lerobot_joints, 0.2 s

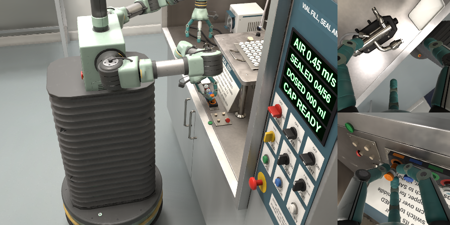R joints 96 11 -109 114 -159 130 174, 483 -92 49, 44 -43 -79, 50 85 -18, 17, tips 0 -16 149, 12 7 147, -15 11 147. L joints 82 47 -61 83 -137 137 -121, 533 296 145, -7 -23 -97, -28 -93 24, 121, tips 0 68 147, 59 -34 147, -59 -34 147. Torso joints 257. Base. Camera -28 -1459 1093, 18 76 -62, 98 -22 1
{"right_j1.pos": 95.9, "right_j2.pos": 10.5, "right_j3.pos": -109.2, "right_j4.pos": 113.9, "right_j5.pos": -159.2, "right_j6.pos": 129.8, "right_j7.pos": 174.0, "right_grip.pos": 12, "right_thumb_x.pos": 0.0, "right_thumb_y.pos": -16.4, "right_thumb_z.pos": 149.0, "right_index_x.pos": 12.4, "right_index_y.pos": 7.1, "right_index_z.pos": 147.0, "right_middle_x.pos": -14.7, "right_middle_y.pos": 11.1, "right_middle_z.pos": 146.8, "left_j1.pos": 82.2, "left_j2.pos": 46.7, "left_j3.pos": -61.4, "left_j4.pos": 82.6, "left_j5.pos": -136.7, "left_j6.pos": 136.7, "left_j7.pos": -120.9, "left_grip.pos": 85, "left_thumb_x.pos": 0.0, "left_thumb_y.pos": 68.4, "left_thumb_z.pos": 146.8, "left_index_x.pos": 59.0, "left_index_y.pos": -34.2, "left_index_z.pos": 146.6, "left_middle_x.pos": -58.9, "left_middle_y.pos": -34.3, "left_middle_z.pos": 146.8, "t1.pos": 256.7, "forward.pos": 0.0, "left.pos": 0.0, "turn_left.pos": 0.0}

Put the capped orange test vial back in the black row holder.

{"right_j1.pos": 95.3, "right_j2.pos": 10.4, "right_j3.pos": -109.4, "right_j4.pos": 113.7, "right_j5.pos": -159.8, "right_j6.pos": 129.8, "right_j7.pos": 174.1, "right_grip.pos": 2, "right_thumb_x.pos": 0.0, "right_thumb_y.pos": -12.1, "right_thumb_z.pos": 147.5, "right_index_x.pos": 12.3, "right_index_y.pos": 6.9, "right_index_z.pos": 147.0, "right_middle_x.pos": -10.4, "right_middle_y.pos": 5.7, "right_middle_z.pos": 144.5, "left_j1.pos": 82.2, "left_j2.pos": 46.6, "left_j3.pos": -61.4, "left_j4.pos": 82.6, "left_j5.pos": -136.7, "left_j6.pos": 136.7, "left_j7.pos": -120.9, "left_grip.pos": 85, "left_thumb_x.pos": 0.0, "left_thumb_y.pos": 68.5, "left_thumb_z.pos": 146.1, "left_index_x.pos": 59.4, "left_index_y.pos": -33.4, "left_index_z.pos": 146.7, "left_middle_x.pos": -58.9, "left_middle_y.pos": -34.7, "left_middle_z.pos": 146.7, "t1.pos": 256.7, "forward.pos": 0.0, "left.pos": -0.1, "turn_left.pos": 0.0}
